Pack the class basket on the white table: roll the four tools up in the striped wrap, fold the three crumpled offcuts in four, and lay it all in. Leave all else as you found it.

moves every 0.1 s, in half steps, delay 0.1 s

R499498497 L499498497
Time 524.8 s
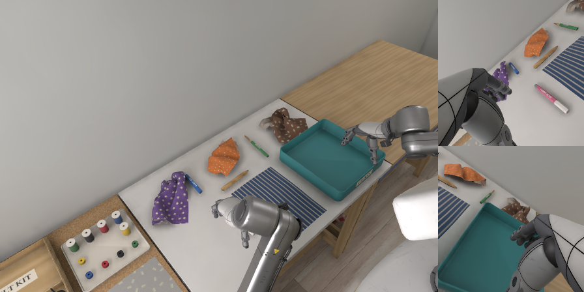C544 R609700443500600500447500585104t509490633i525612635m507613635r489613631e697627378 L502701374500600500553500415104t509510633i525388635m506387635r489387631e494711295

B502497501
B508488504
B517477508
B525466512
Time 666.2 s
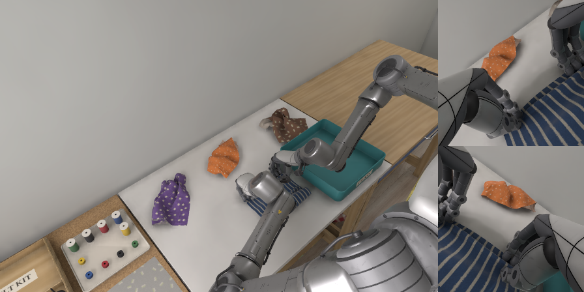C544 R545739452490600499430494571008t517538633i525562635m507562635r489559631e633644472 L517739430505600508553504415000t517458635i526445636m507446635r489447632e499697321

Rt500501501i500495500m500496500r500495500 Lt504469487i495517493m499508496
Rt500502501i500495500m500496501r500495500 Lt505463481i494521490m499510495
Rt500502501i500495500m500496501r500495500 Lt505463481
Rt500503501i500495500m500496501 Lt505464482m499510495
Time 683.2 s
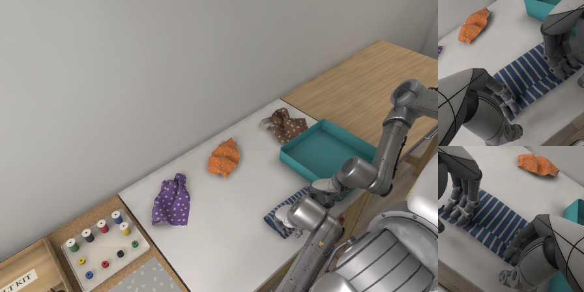C544 R575738411505597477431520570020t516533634i524569635m507569636r489569631e651663466 L551738391522597489552479417020t516467634i525431635m506431636r489431631e515708300

R508500486e497504498 L510498487
R508500486 L510498487
R509500489 L507498488
R507496491 L506496489502500501500
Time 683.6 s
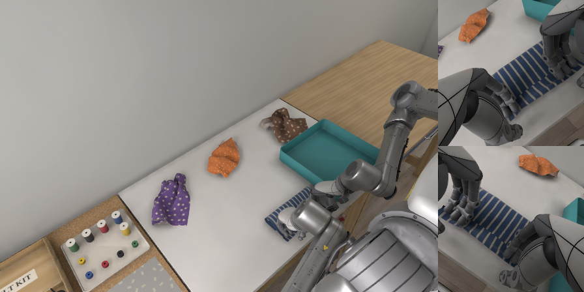C544 R577738409505597477431520570020t516533634i524569635m507569636r489569631e651664465 L552738389521597490552480417020t516467634i525431635m506431636r489431631e516709298

R506490492m499500500 L506490492
R505488494m500499499 L505488494
R504490495 L502490497
L501494498
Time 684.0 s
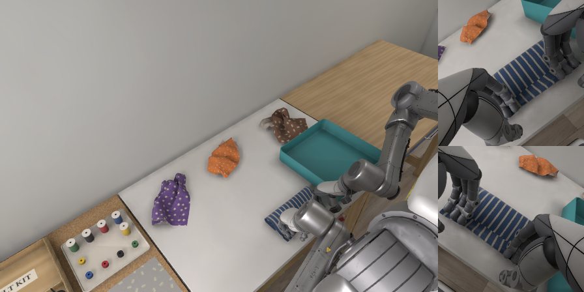C544 R578736408505597477431520570020t516533634i524569635m506569635r489569631e652664465 L553736388521597490553480417020t516467634i525431635m506431636r489431631e516709297

hold
R500498500502500501500
hold
hold
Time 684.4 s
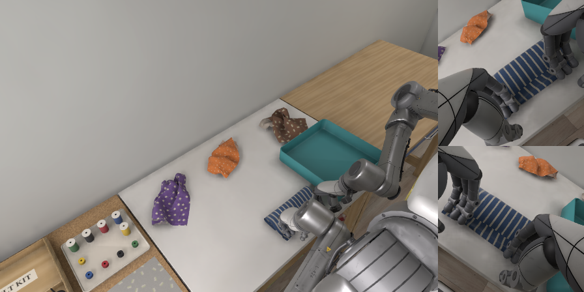C544 R578736408504597477431519570020t516533634i524569635m506568635r489569631e652664465 L553736388521597490553480417020t516467634i525431635m506431636r489431631e516709298

R498498499t500502500i500499500m500499500r500498500 L500498500t500498500m500502500r500502500
R496496502503500500500t501505500i500496500m500495500r500495500 L498496503502500501500t501495500i500504500m500506500r500505500
R493494505504500501500 L495494506503500502500t501495500
R493494509505500504500t501504500i500496500m500495500r500495500 L491494508505500504500t501495500i500504500m500506499r500505500
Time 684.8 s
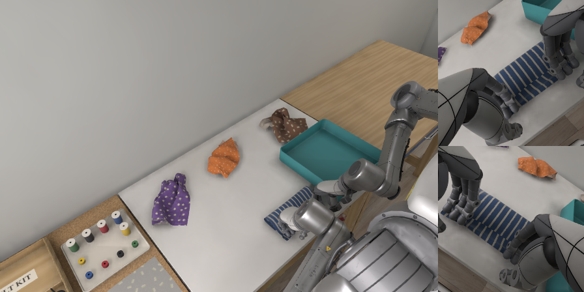C544 R577736409504598479431518570013t516536634i524566635m506565635r489565631e651664465 L553735389520598491553482417013t516464634i525434635m506436636r489435631e516709298

R491494511506500505500t501504500i500496500m500495500r500495500 L491494511506500505500t501495500i500504500m500506499r500505500
R491492511508500503500t501504500i500496500m500495500r500495500 L491492511505500507500t501496500i500504500m500505500r500505500e487494510
R490492510508500503500t501504500i500496500m500495500r500495500 L491492511505500507500t501496500i500504500m500504500r500505500e487494513
R488492511508500503500t501504500i500495500m500495500r500495500 L488492511505500507500t501496500i500504500m500504500r500505500
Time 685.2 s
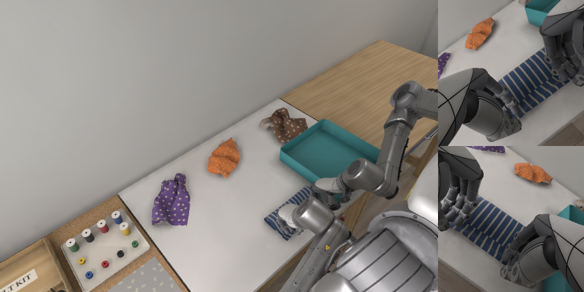C544 R575734411501599484431513571003t517541634i524561635m506559635r489559631e650664465 L550734392516599495553487416002t517458634i525438635m506442635r489440631e514708300

R491494511506500505500t501504500i500495500m500496500 L490494513506500505500t501496500i500504500r500504500
R491494511506500505500t501504500i500495500e495494503 L491496511506500505500i500505500
R491498511506500505500t500503499i500498499 L491498511506500505500t500498500i500505500m500501500
R490500510508500506500t501508497i499496498m500497499 L491500511508500506500t500496498i500502499m500502499
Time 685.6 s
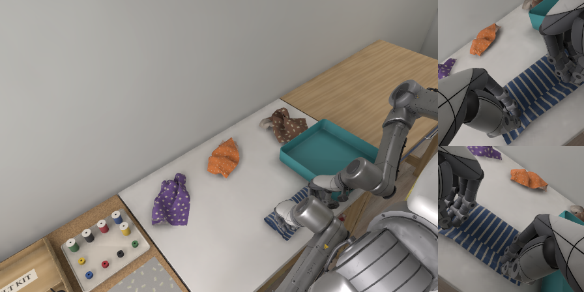C544 R572733414498599488430507571000t517544634i525557636m507555635r489556631e650663466 L548733395512599499554492416000t517456635i525443636m506444635r489444631e513708301

R491502511508500506500t501513495i499493497m500496498 L491502511508500506500t501490497i499504498m500503499
R491502511508500506500t500505499i500497499m500498499 L491502511508500506500t501490497
R491502511508500506500t500502500 L491502511508500506500t500496499i499502499m500501500
R493504509508500506500 L491504508508500506500
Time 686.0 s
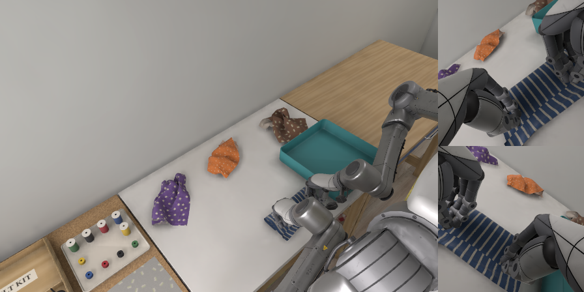C544 R570734418493600494430499572000t518545634i525556635m507554635r489556631e650665465 L545734398507600505554500416000t518454634i525443635m506445635r489444631e513708301

R495508506t500503499 L493508505
R497512500 L499510502t500496499
R498514499502500501500 L500512500502500501500t500496499
R500514500t500503499e496502499 L501516498t500496499
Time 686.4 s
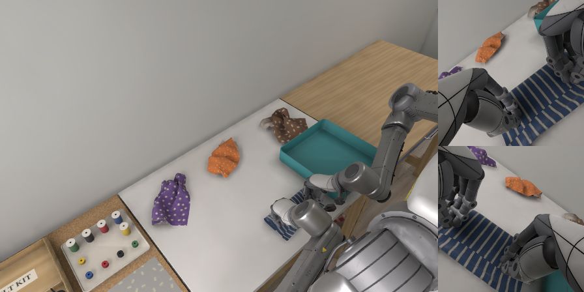C544 R569737419492600496430497571000t518545634i525556635m507554635r489556631e650666464 L545736399506600506554502416000t518454634i525443635m506445635r489444631e513708300

R501514498 L500516497m500502499r500504500
R501512498r500496500 L500514497t501491497i499505499m500503499
R501512498t501508497i499495498m500498499 L498510499t501486495i499508497m500505498
R500510500t501514495i498493497m500497499 L500506500t501486495
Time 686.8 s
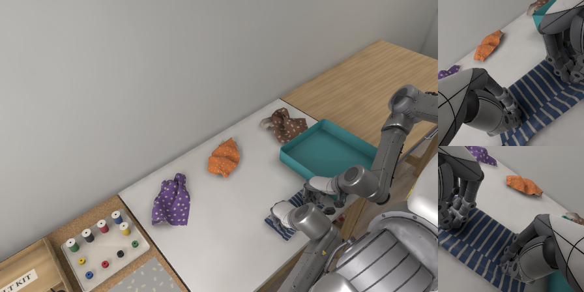C544 R569739418491600497430496571000t518546634i525556635m507553634r489552631e650667464 L544739399505600507554503416000t518453634i525443635m507447635r489448631e513708298

Rt501514495 Lt501486495
Rt501512495 L501504498t501487495
Rt501511495i498492497 Lt501487495
Rt501511495 Lt501487495
Rt501511496 Lt501487495
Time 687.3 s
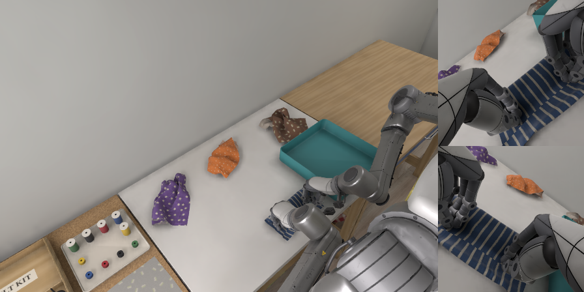C544 R569739419491600496430497571000t518548633i525556635m507552634r489552631e650667464 L544739399505600507554503416000t518452634i525443635m507447634r489448631e513708299

R502504497t501511496 Lt501487495
R506504492t500507498i499495498m500501500r500502500 L506504492t500492496i498505498m500500499r500498500
R510504487t499500500i500499499m500504501r500505500 L510504487t500498499i499502499m500498500r500496500
R510506487t499492501i500504500m500510501r500511500 L510504487t499507500i500497500m500493501r500492500
R507506491t499494501i500501500m500506502r500506500 L507504491t499505501i500499500m500495502r500495500
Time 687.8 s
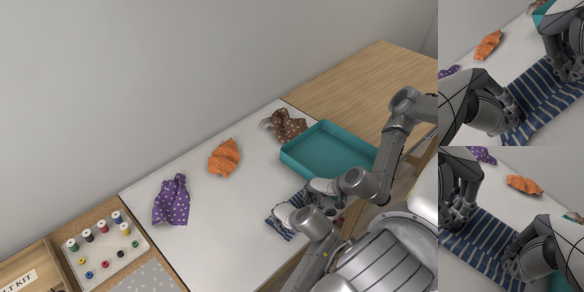C544 R570740417491600496430496571000t518548633i525559635m506555634r489557631e650668463 L546740398505600507554503416000t518453634i525442635m507445634r489444631e514708297

R508504493t498489502i500503500m500509502r500506500 L505504494t498509501i500497500m500492502r500493500
R508504493t498490502i500503500m500507502r500502500 L505504494t499508501i500498500r500497500
R508506493t498486502i500506500m500511502r500505500 L506504492t498513501i500495500m499489502r500494500
R505506494t498488502i500502500m500508502r500501500 L506504492t498511501i500497500m500491502r500498500
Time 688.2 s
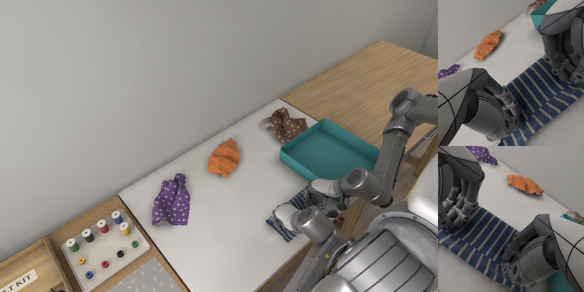C544 R571739416491600496430496571003t517543633i525562635m506561634r489563631e651669463 L546740397505600507554503416003t517458633i525439635m506440634r489438631e515708297

R505506494t497484502i500504500m500511502r500504500 L505504494t498513501i500495500m500488502r500496500e495496496
R508506493t497485502 L503504492t498512501m500490502
R508506493t497482501i500506500m500512501r500506500 L503504492t497515501i500492500m500487502r500494500
R508506493i500503500m500508501r500503500 L506504492t498514502i500492501m500489502
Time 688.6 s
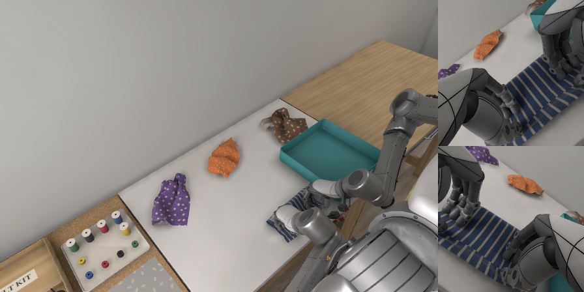C544 R572739415491600496430497571017t516535633i525566635m506570635r489567631e651669462 L547740396505600507554503416017t516466633i525434635m506432634r489434631e515708296

R507506495t497482501i500505500m500510501r500505500 L505504494t497516502i499489501m500486502r500493500
R507506495t497484501i500505500m500509501r500504500 L505504494t497515502i500491501m500488502
R507506495t497482501i500507501m500512501r500507500 L503504492t497519500i500488500m500485501r500493500
R508508493 L503504492t497517501m500489501r500497500
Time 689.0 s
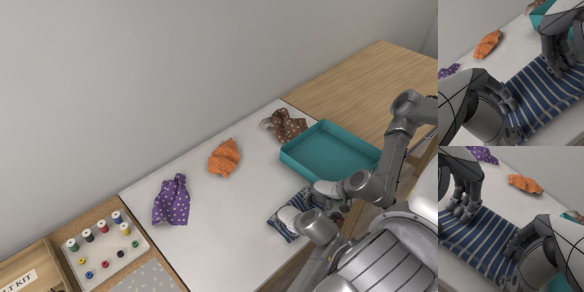C544 R572739414492600496430497571035t514524633i525572635m506578635r489573631e651670462 L548739395506600507554503416034t515473634i524424635m506422635r489426631e515708295

R506508492t497483500i500507500m500511500r500507500 L503506492t497519500i500489500m500488501r500495500
R506508492i500506500e496504499 L505504494t497517500i500490500m500489501r500495500
R508508493t497481500i500509500m500512501r500506500 L505506494t497521499i500487500m501487500r500491500
R508506493t497483500i500508500m500509501 L505506494r500494500
